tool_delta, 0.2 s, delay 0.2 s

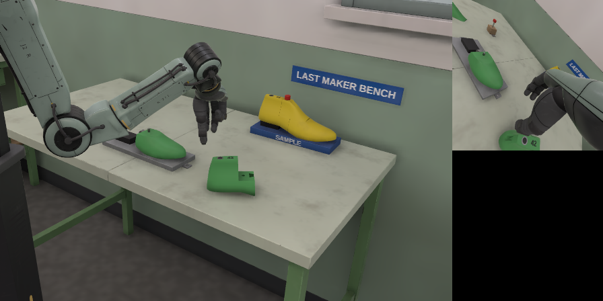R -30 504 1176, 4 100 0, 17 -1 99, 64, tips 20 15 149, 31 98 150, 8 97 150, -13 49 80. Base. Camera 650, 2 43 90, 100 -5 0

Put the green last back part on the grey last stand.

R433460513499497480492t500508499i500493499m500495499r500500499 B500500500
